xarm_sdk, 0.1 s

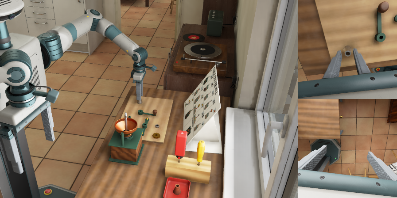R 448 -356 461, 0 0 -100, 0 -100 0, 128. L 351 616 53, 0 0 -100, 17 -99 0, 36. Base. Camera 987 -892 1080, -30 79 -54, 93 36 1
right.set_servo_cartesian([448.0, -356.2, 461.0, -180.0, 0.1, 0.0])
right.set_gripper_position(850)
left.set_servo_cartesian([351.0, 615.9, 53.4, 179.7, 0.1, 9.8])
left.set_gripper_position(240)
base.move(0.0, 0.0, 0.0)

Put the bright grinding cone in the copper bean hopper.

right.set_servo_cartesian([448.4, -356.0, 460.9, -179.9, 0.1, -0.1])
left.set_servo_cartesian([351.0, 616.1, 53.4, 179.7, 0.1, 9.8])
